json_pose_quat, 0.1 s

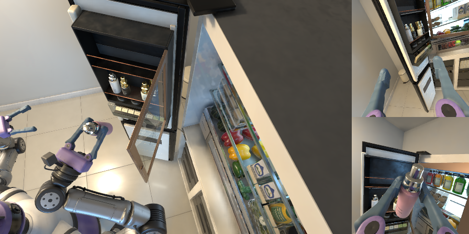R 426 -150 329, 97 1 24, 4 -99 -11, 33. L 372 285 39, 84 -54 -9, -54 -84 -6, 100. Camera 321 -448 862, 42 19 -89, 49 -87 4
{"right": {"position": [0.426, -0.150, 0.329], "rotation": [0.048, -0.615, 0.032, -0.786], "gripper": 0.033}, "left": {"position": [0.372, 0.285, 0.039], "rotation": [0.171, 0.702, -0.228, 0.653], "gripper": 0.100}}

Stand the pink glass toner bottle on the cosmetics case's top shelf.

{"right": {"position": [0.472, -0.121, 0.330], "rotation": [0.053, -0.585, 0.035, -0.809], "gripper": 0.000}, "left": {"rotation": [0.171, 0.701, -0.228, 0.653]}}
